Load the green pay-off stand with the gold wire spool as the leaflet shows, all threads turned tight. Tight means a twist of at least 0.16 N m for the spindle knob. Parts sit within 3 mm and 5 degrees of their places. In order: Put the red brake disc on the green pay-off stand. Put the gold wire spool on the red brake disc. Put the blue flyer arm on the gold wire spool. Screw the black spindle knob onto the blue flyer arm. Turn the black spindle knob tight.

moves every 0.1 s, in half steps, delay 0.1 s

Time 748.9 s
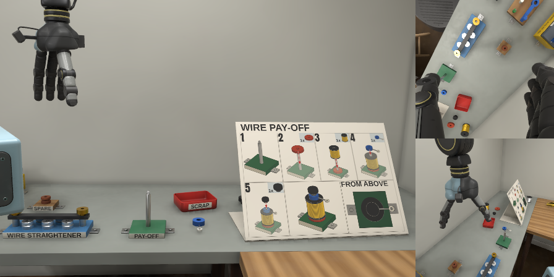C510 R411513494500600500441500580153t500408676i530590678m500590678r470590678e431374404

hold
B504500506
B512500520
B522501537
R498502501 B529501548
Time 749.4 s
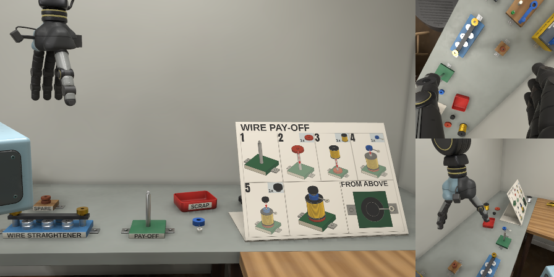C510 R408513496500600500438500578153t500408676i530590678m500590678r470590678e431374406

B530501548
B524501539
B514500523
R499498498
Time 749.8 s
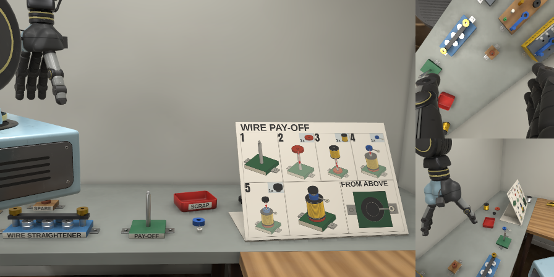C510 R397513503500600500428500570153t500408676i530590678m500590678r470590678e431375417

R503498498
hold
hold
hold
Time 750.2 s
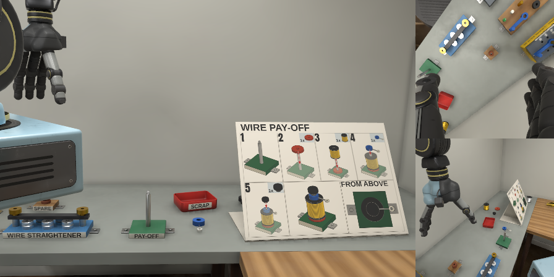C510 R397513503500600500428500569153t500408676i530590678m500590678r470590678e432374418

hold
Rr500501500
Ri500507497r500507497
Ri500517491r500517491
Ri500523487r500523487
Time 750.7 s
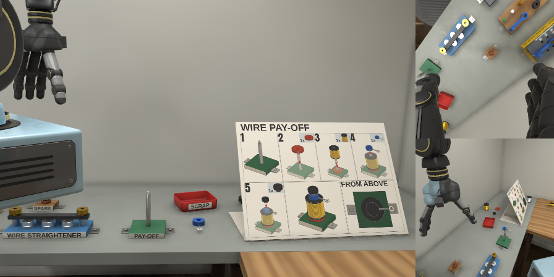C510 R397513503500600500428500569153t500408676i530594677m500590678r470594677e432374418

Ri500522486r500522487
Ri500516489r500519487
Ri500511492r500512491
Ri500507495
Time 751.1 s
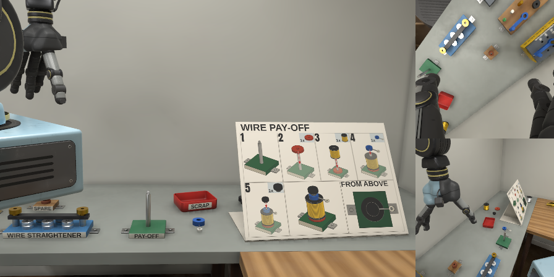C510 R397513503500600500428500569153t500407676i530618662m500590678r470621661e432374418

Ri500505496
R504500500t500502500m500498500
R521506503500504500500t500506500m500495500
R543514508500510500500t500509500m500492500
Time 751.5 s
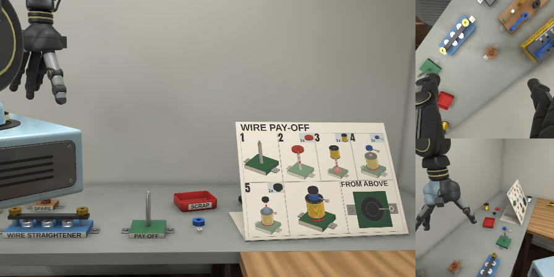C510 R398513503500600500428500570153t500409676i530624657m500589678r470624657e432374418

R568522513500514500500t500510500m500490500
R584528515500518500500t500510499m500490499
R596534516500522500500t500509499m500490499
R600536519501524502500t500507500m500490500
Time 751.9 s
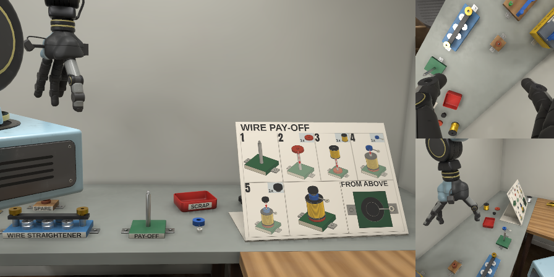C510 R413518506500600500437500577132t500421676i530625657m500576678r470625657e436376420

R603536519503524501500t500506500m500489500
R601538516502522499500t500506500m500489500
R599538517502522499500t500507500m500488500
R600538519500524500500t500508500m500489500
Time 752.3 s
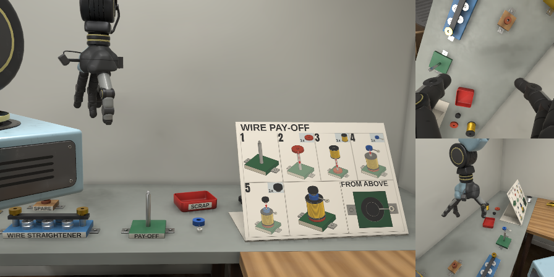C510 R434526510499600500451499587112t500428676i530625657m500563678r470625657e443379424

R601536520502524499500t500508499m500489500
R602538517502524499500t500509500m500489500
R599538517502522499500t500509500m500488495
R600538519502522499500t500509500m500488489
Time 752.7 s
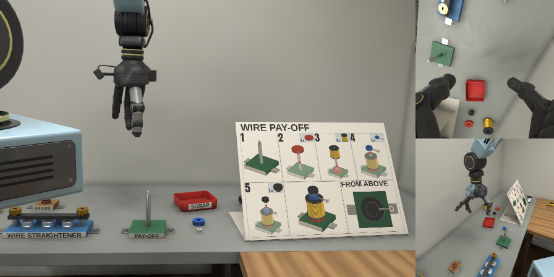C510 R456534514499600501467499594090t500437676i530625657m500550678r470625657e452384430

R602536517502522499500t500509500m500493493
R599536517502522499500t500509500m500496493
R601536516502522499500t500509498
R600538519500522500500t500510493
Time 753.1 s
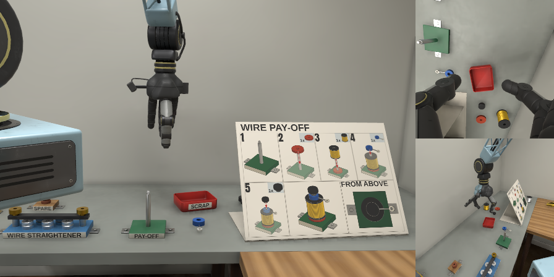C510 R477542517499600501483499599069t500447676i530625657m500539668r470625657e461391435

R600536518500522500500t500511488
R600536519502522499500t500505499i500499501m500495499r500499501
R599538517501522497500t500508503i500494505m500486496r500494505
R599538517501522497500t500501497i500500499m500501500r500501500
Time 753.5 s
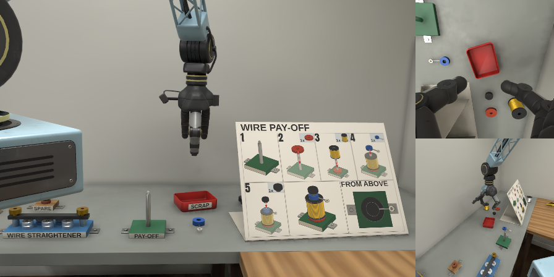C510 R499550521499600501500499600056t500457669i530624657m500536666r470624657e472400441

R598540520502522499500t500504497i500500499m500499500r500500499
R600540519502522499500t500507495i500496503m500495499r500496503
R600540519502522499500t500498496i500502499m500505501r500502499
R597542521503520498500i500502499
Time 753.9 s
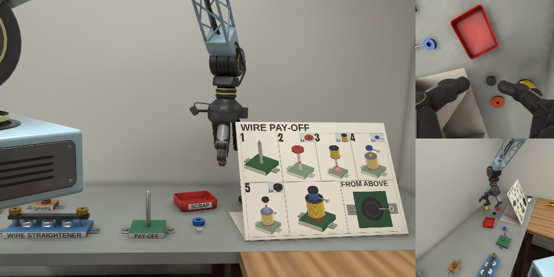C510 R520559525500600501516499599043t500464666i530621660m500530664r470621660e482411446

R596544519503520498500i500504497
R596548519502520499500
R594550520502520499500
R590552521502520499500r500501499
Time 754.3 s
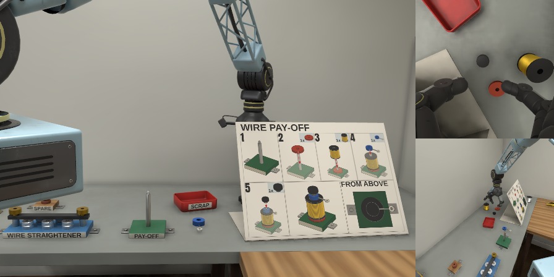C510 R540568530500600501531499595056t500460664i530625657m500538666r470624658e492425451

R582550520502518499500
R571548518501514497500
R552536514501510497500r500502498
R533522510
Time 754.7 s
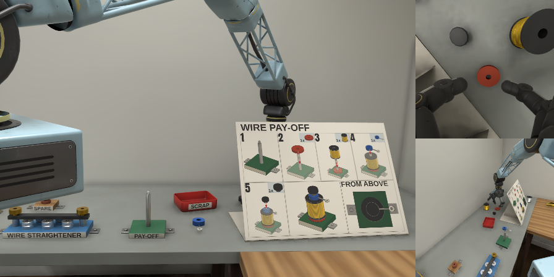C510 R557579534500600501542499591056t500459664i530625657m500538666r470623659e500443455

R515508505503502498500
hold
hold
hold
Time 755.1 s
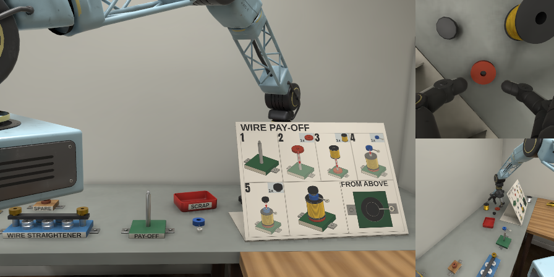C510 R560581535501600502544497590056t500459664i530625657m500538666r470623659e502448456

R497518499
R497536499
R497546499
R498540501
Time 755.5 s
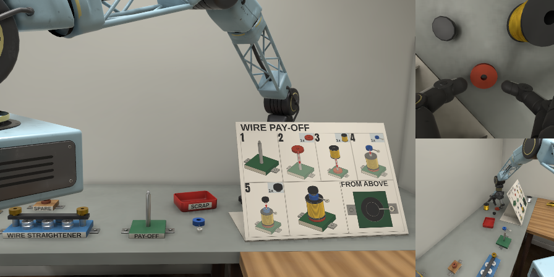C510 R560586535501600502544497590056t500459664i530625657m500538666r470623659e502450457

R497534499
R500528500
R500522500
R500522500t500502498m500499497r500502498
